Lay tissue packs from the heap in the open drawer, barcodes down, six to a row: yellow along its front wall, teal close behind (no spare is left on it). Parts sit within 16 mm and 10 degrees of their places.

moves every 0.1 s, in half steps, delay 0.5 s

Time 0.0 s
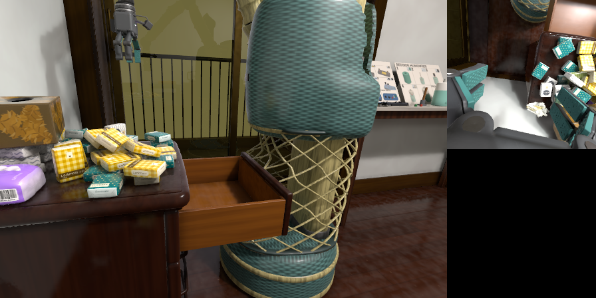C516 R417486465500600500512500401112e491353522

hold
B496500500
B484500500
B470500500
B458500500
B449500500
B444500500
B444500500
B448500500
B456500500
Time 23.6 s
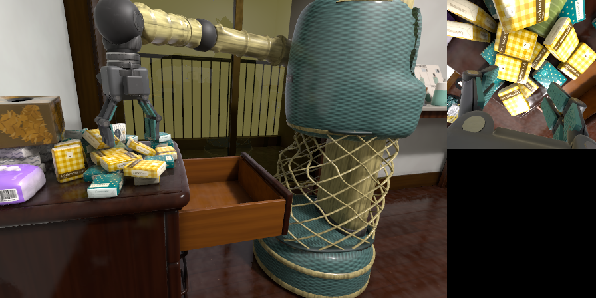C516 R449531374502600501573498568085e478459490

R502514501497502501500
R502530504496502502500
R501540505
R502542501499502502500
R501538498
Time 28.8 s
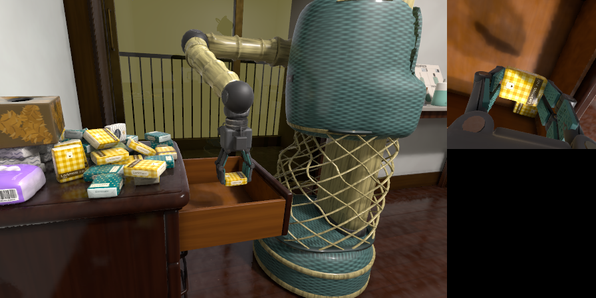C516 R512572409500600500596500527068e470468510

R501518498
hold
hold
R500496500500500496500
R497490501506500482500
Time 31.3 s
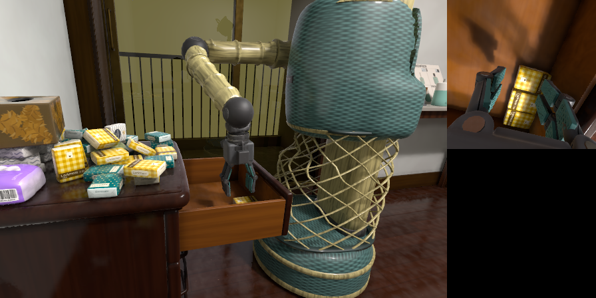C516 R514575411503600500596497526065e469469511

R424434496476558502500e493474565
R426440497476556505500e496480551
R424446496477556508500e497480545
R421450496477558508500e500480532
R421458496478558510500e500482523
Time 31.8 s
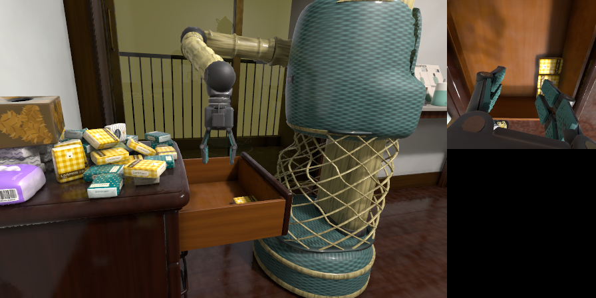C516 R495550410500598483599498486065e465456532

R421466496480556514500e501484510
R421476494483554518500e501494494
R423490490486548517500e501502482
R440510488491534511500e500516477
R459522488496518507500
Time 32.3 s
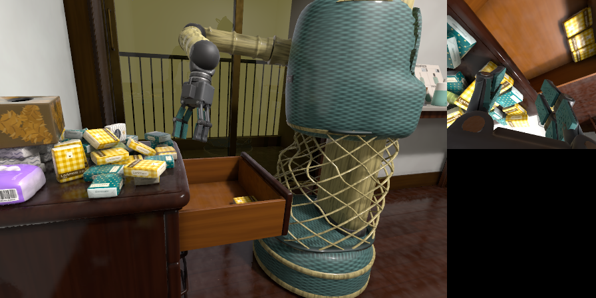C516 R476535409483593467580494441065e464452542

R479518492
hold
hold
hold
R491512495501500498500
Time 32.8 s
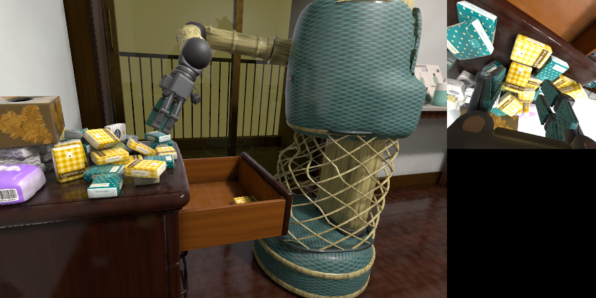C516 R455531407456584468547491412065e465451540

R484524491503498495500
R479534488504496493500
R478536485501496494500e499528486
R482534487e499530490
R486528492e500520493
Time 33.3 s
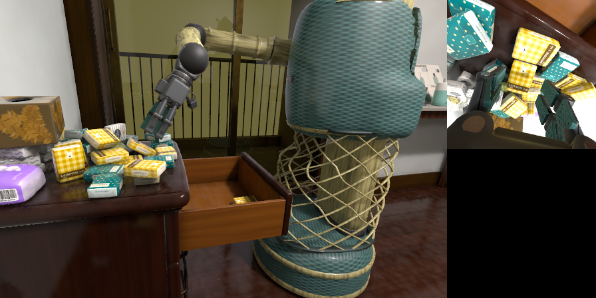C516 R452533406454583469545491411065e464453539

R493514496e500508496
Re500502496
hold
R500498500500500500481
hold
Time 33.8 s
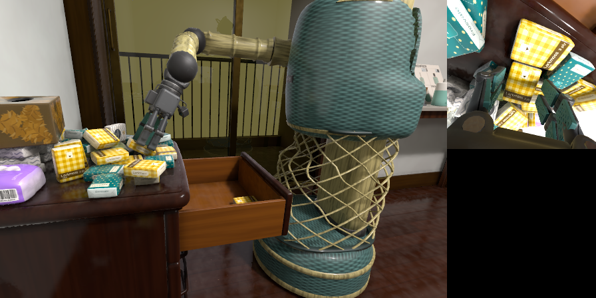C516 R447542402459586469546491412065e464459535

R500500500
hold
R500500500500500500497
hold
R502496501
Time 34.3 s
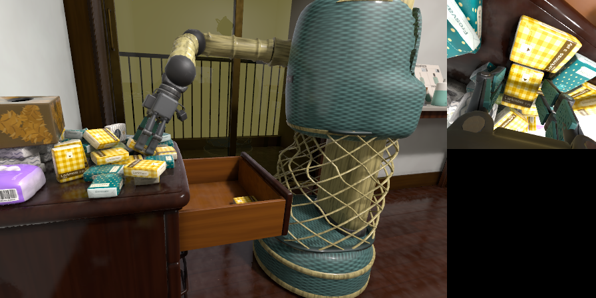C516 R446543402459586469546491412065e464460535

R510482506
R516466512e500478512
R521454516e500476521
R522454517e501472519
R515470511e501480510
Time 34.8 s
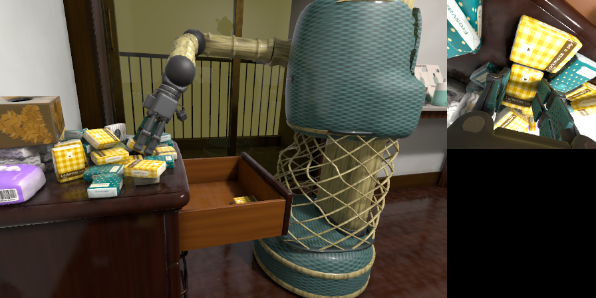C516 R446543402459586469546491412047e464460535

hold
hold
hold
hold
R502496501
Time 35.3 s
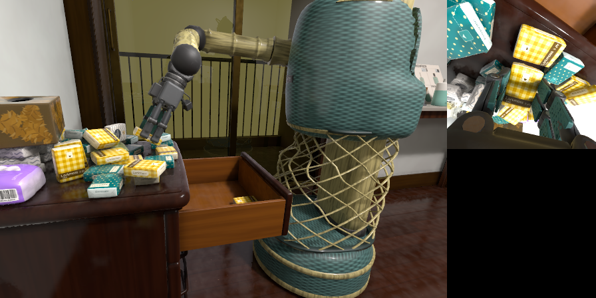C516 R451533406459586469546490412047e464453539

R512482507501502498500
R524470514504502498500
R548476521508504491500e502478504
R567494527512508484500e502488497
R578522529514510480500e500506493
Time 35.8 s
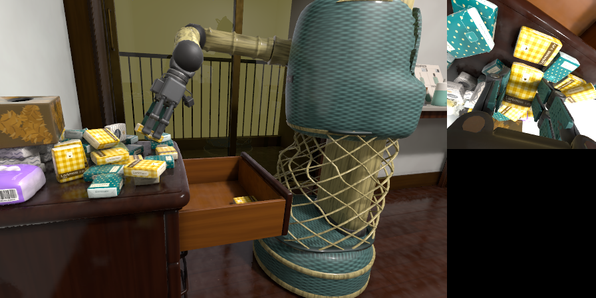C516 R451533406459586469546491412047e464453539

R583544529515508478500e498524487
R584560527515508478500e497530485
R582562526512508479500e498532483
R582562526512508479500e498540483
R581564528512508479500e498542487
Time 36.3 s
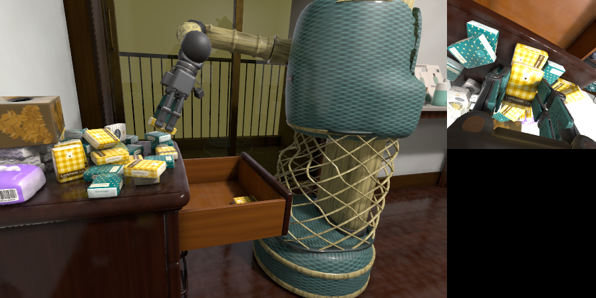C516 R461529410464590475542492410047e465448540

R579564527512508479500e499542486
R577564526511508481500e500550484
R574562524510508483500e499550490
R569568524508506486500e501554491
R561572522506504490500e502556492
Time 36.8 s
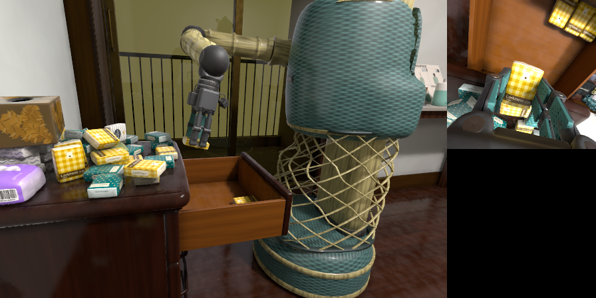C516 R483543418480597488534496406047e464456537

R555572518503502490500e504552489
R547576515e505548487
R537576512e506552490
R526568508e507548492
R516564505e508544491
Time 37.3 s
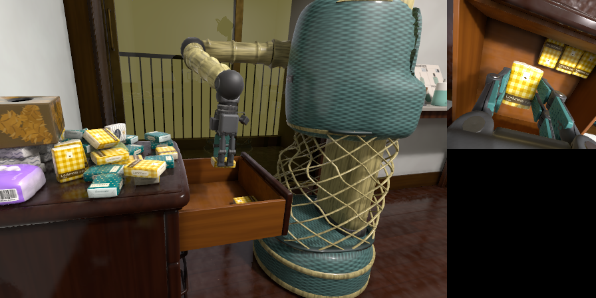C516 R504562425496600498527500404047e464470533

R509552501
R503538499500500500512
R501520498
hold
hold
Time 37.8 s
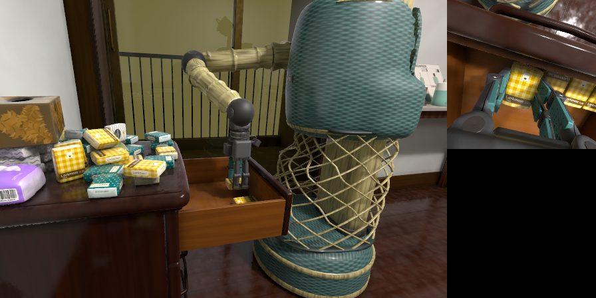C516 R515582429500600500526500403047e466484530

R499498502498500499500
R499490502484500495500
R500484504472498493500e493516577
R501482503470498492500e495522580
R504488493473498491511e500522560
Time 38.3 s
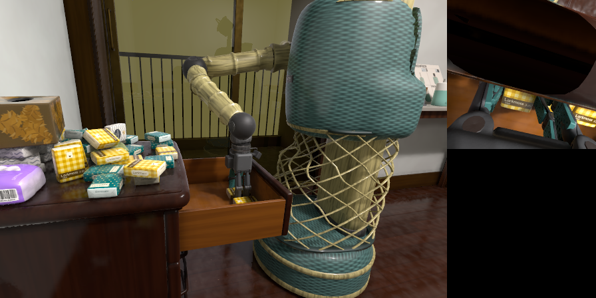C516 R517591429500600500526500403059e467489528

R508496477484500495500e502520520
R510498467494500499500
R508500474
hold
hold
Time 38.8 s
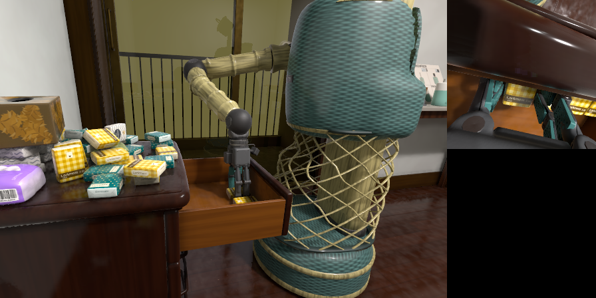C516 R516588429504599484526483405059e466491541

hold
hold
R497484501512500503500
R493466500526500508500
R484442495531500511500e498432432
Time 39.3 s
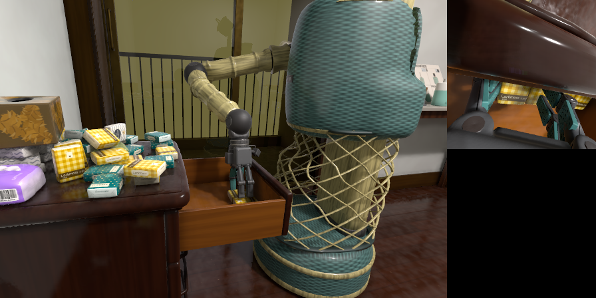C516 R518588424506597477526476407070e466494541

R472424493530500508500e499426442
R458414489520492505500e497426468
R447412483508482502500e496432495
R439414481502468501500e496438507
R438414480502454501497e497446510
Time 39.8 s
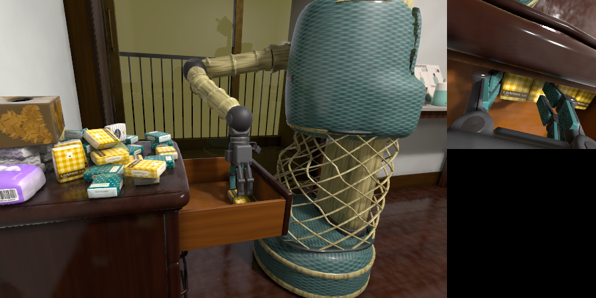C516 R517583424503599488527488404070e466485531

R439418478502446501500
R440424479500440500500e499452509
R441432482500438500500e500468507
R441436482500440500500e502472501
R442446480500442500500e502478497
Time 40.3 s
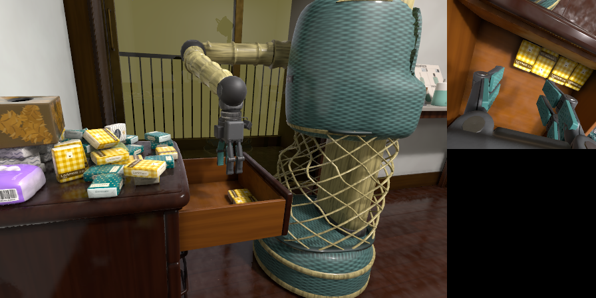C516 R504559420500600500545500410070e465467529

R444458481500440500500e502486492
R443472483502440501500e501494494
R444480481499442502497e502500489
R445490480499444502500e502504489
R445498482502444501500e503504483
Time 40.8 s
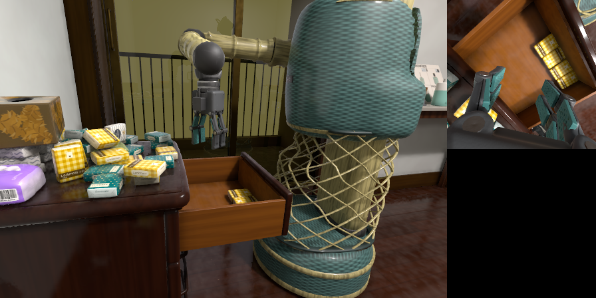C516 R489541416501600500583500444067e465459530

R447506483502446501500e503508483
R449510484499450502500e502512485
R459510488499458502500e502512489
R471508490499470502500e502508489
R487506495499484502500e500506496
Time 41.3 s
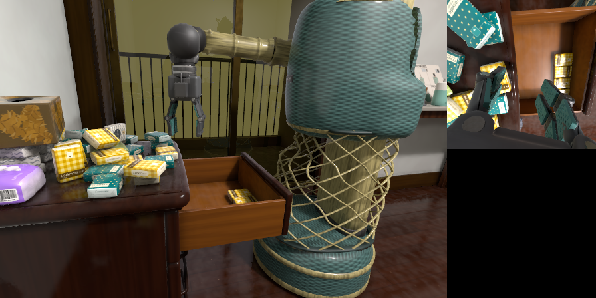C516 R473533410501600501600499496064e465458528

hold
hold
R500500500500500500500
hold
hold
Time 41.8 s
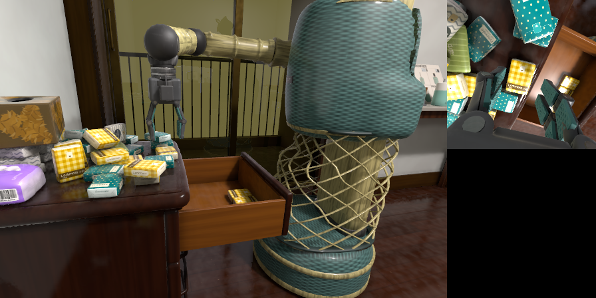C516 R461536407500600502592499538064e466460524

R503514499501500498500
R503528499501498494500
R500540500501498494500e500528496
R500544500500498496500e499532497
R502538501e499526495
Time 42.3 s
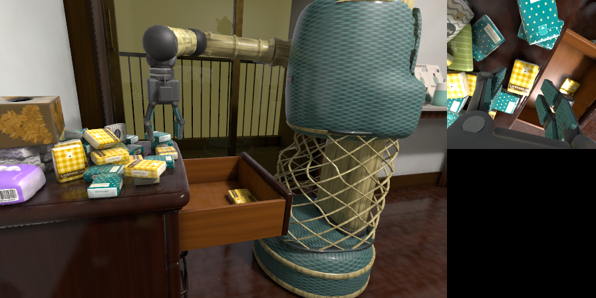C516 R460536407500600502591499540064e466461524

R502528501e500516496
R502518501
R500504500
hold
R502500501500500500482
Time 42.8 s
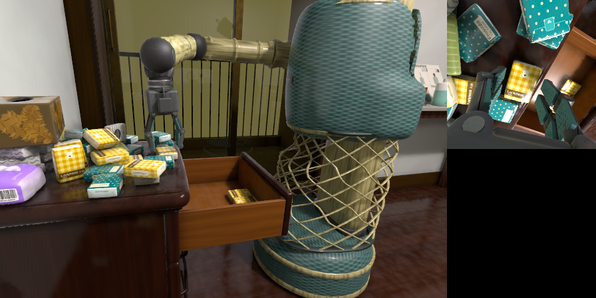C516 R461544407504600503591495542064e466466523

hold
hold
hold
R500500500502500501497
hold
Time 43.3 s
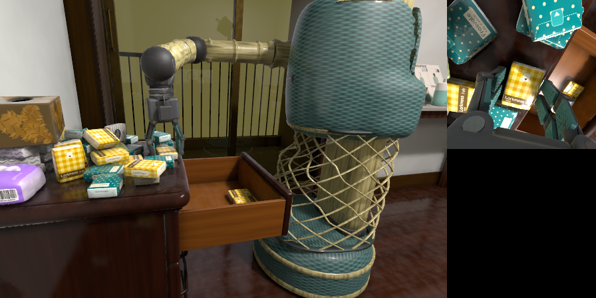C516 R461548407504600502591495542064e466468523

R500496500500500500500
R500480500
R498460499e499484502
R498446496e500476500
R498446496e501468503
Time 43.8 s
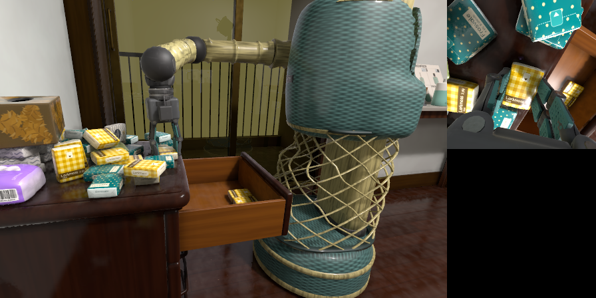C516 R461548407504600503591495542047e466468523

R498466499e501480503
hold
R500498500
hold
R502498501500502500500
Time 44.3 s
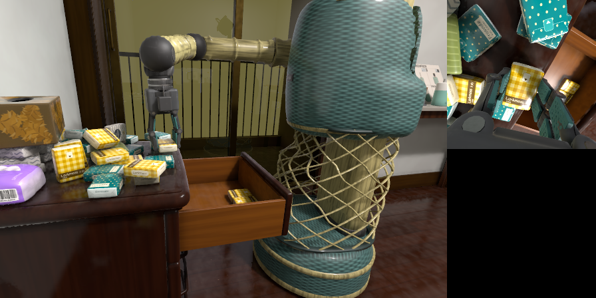C516 R461540406504600503591495542047e466465523

R506490506500512500500
R515482511500524500500
R527482518500538500500e496490523
R536488525499550502500e494492534
R542500531499556502500e494492534
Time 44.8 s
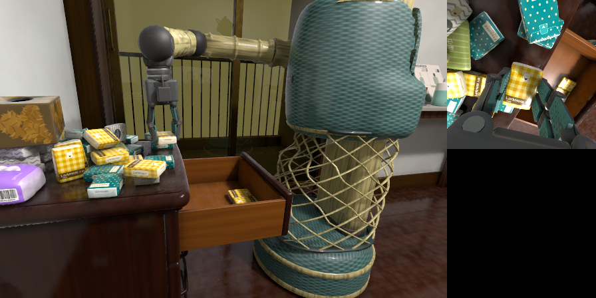C516 R461536406504600503591495542047e466462523

R547510534500558500500e495492532
R550522533500558500500e496496530
R551532536500558500500e496502530
R554540538500558500500e497508526
R555546541502560501500e496516528
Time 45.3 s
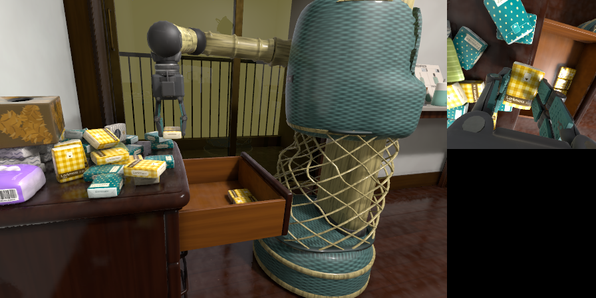C516 R467533411503600501600497509047e465459531

R558550540502560501500e497520521
R556550539500560500500e498516520
R555552541501558498500e498522520
R557552542503558499500e497524517
R558558540503556499500e498534511
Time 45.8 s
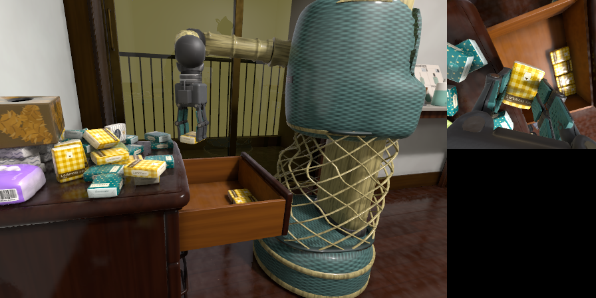C516 R480540420502600499592498460047e464458537

R557562537502552501500
R554570538500540500500e500548512
R547570531500526500500e501554510
R541576526501514498500e503552499
R535578520e504548493
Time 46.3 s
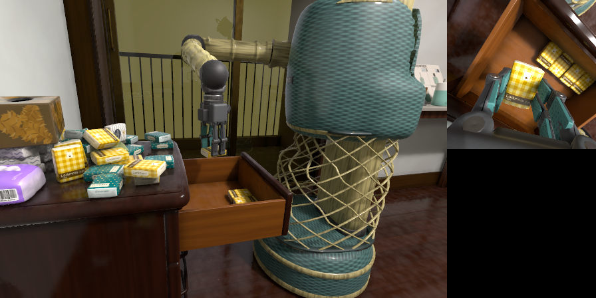C516 R495554431500600500556499417047e463464543

R524572514e505548496
R517564507e506544494
R508552502e505532491
R504538498500500500511e503524495
R503520499
